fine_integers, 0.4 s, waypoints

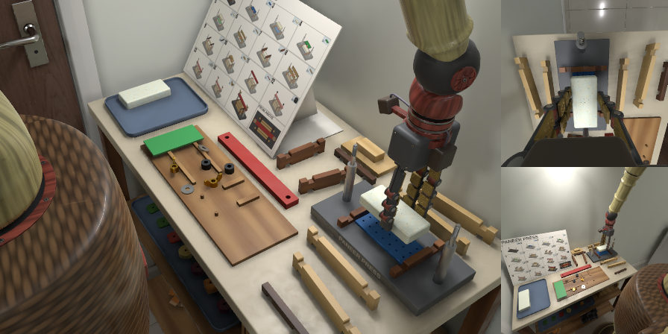R 625 -53 99, -1 1 -100, -99 -15 1, 52. Camera 140 -510 732, 32 69 -66, 91 -42 0
62527,-5256,9904,-23853,20435,315,5198

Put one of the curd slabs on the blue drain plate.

62757,-5390,8952,-23758,20507,146,5099
